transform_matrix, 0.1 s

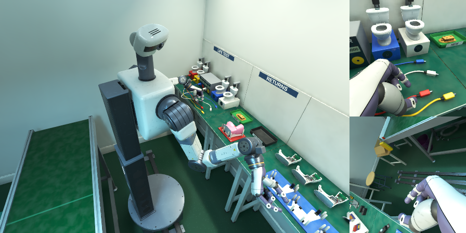R 213 -652 251, 27 -92 -28, -88 -12 -45, 12, tips 15 28 124, 15 66 125, 6 43 74, -10 41 66, -22 39 59. L 586 232 51, -10 -56 -82, -98 19 0, 12, tips 15 -28 124, 15 -65 125, 6 -44 74, -10 -40 66, -22 -39 59. Base. Camera -254 -710 894, 42 66 -63, 84 -55 -2
right matrix: -0.384 -0.883 0.270 0.213 -0.371 -0.120 -0.921 -0.652 0.846 -0.454 -0.281 0.251; gripper: 0.012; thumb: 0.015 0.028 0.124; index: 0.015 0.066 0.125; middle: 0.006 0.043 0.074; ring: -0.010 0.041 0.066; little: -0.022 0.039 0.059
left matrix: -0.154 -0.983 -0.104 0.586 -0.804 0.185 -0.565 0.232 0.574 -0.003 -0.819 0.051; gripper: 0.012; thumb: 0.015 -0.028 0.124; index: 0.015 -0.065 0.125; middle: 0.006 -0.044 0.074; ring: -0.010 -0.040 0.066; little: -0.022 -0.039 0.059
base: 0.000 0.000 0.000

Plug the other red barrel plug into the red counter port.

right matrix: -0.384 -0.883 0.270 0.212 -0.371 -0.120 -0.921 -0.652 0.846 -0.454 -0.282 0.251; ring: -0.010 0.041 0.065; little: -0.021 0.039 0.060
left matrix: -0.161 -0.981 -0.109 0.585 -0.803 0.194 -0.564 0.219 0.574 -0.003 -0.819 0.049; index: 0.014 -0.066 0.125; middle: 0.006 -0.044 0.075; ring: -0.010 -0.041 0.067; little: -0.021 -0.039 0.060
